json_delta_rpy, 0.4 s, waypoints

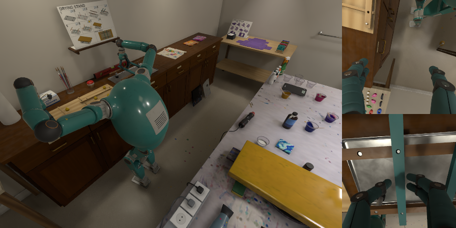R 460 -448 244, -3 -1 -100, -19 -98 1, 31, tips 0 -25 145, 12 24 146, -12 23 146. L 276 424 343, 1 0 -100, -100 0 -1, 126, tips 0 75 145, 12 -74 146, -12 -74 147. Base. Camera -670 686 1007, 35 -65 -67, -88 -48 0

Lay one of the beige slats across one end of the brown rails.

{"right": {"position": {"x": 2.7, "y": 66.7, "z": 23.8}, "rotation": {"roll": 0.2, "pitch": -0.3, "yaw": 13.2}, "thumb": {"thumb_x": 0.0, "thumb_y": 0.1, "thumb_z": 0.0}, "index": {"index_x": 0.0, "index_y": -0.3, "index_z": -0.1}, "middle": {"middle_x": 0.0, "middle_y": 0.0, "middle_z": -0.1}}, "left": {"position": {"x": -0.1, "y": 0.2, "z": -0.1}, "index": {"index_x": 0.0, "index_y": -0.4, "index_z": 0.2}}, "base": {"forward": 0.0, "left": -0.1, "turn_left": 0.0}}
